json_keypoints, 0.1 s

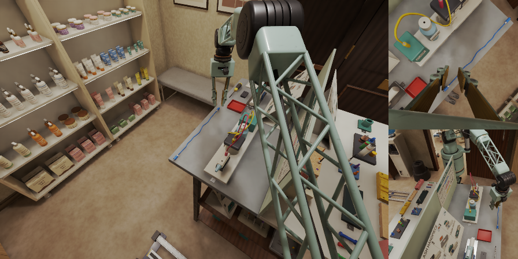R 797 593 158, -16 -13 -98, -58 82 -1, 32. Base. Camera 45 255 808, 55 38 -74, 57 -82 0
{"arm": {"points": [816.2, 608.6, 275.4, 811.4, 572.3, 158.2, 781.6, 614.5, 157.8]}, "base": [0.0, 0.0, 0.000]}

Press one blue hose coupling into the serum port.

{"arm": {"points": [828.3, 607.8, 274.5, 830.0, 579.4, 155.0, 806.5, 625.3, 154.9]}, "base": [0.0, 0.1, 0.000]}
